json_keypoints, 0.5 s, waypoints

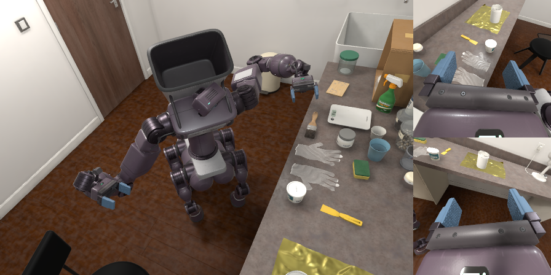R 539 -443 274, 65 74 -17, 73 -54 41, 94. L 349 479 320, 90 -33 -29, -38 -92 -13, 94. Camera 1272 -186 1205, -69 12 -71, 30 95 -12
{"right": {"points": [461.5, -532.6, 294.8, 497.2, -412.2, 251.3, 580.9, -474.3, 297.6]}, "left": {"points": [240.9, 518.4, 354.8, 327.5, 426.6, 313.2, 370.4, 531.2, 327.8]}}

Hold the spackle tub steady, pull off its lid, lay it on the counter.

{"right": {"points": [531.8, -409.8, 253.6, 532.4, -284.8, 208.8, 633.4, -324.8, 243.4]}, "left": {"points": [346.2, 542.7, 313.2, 400.7, 432.8, 262.3, 470.7, 522.2, 271.6]}}
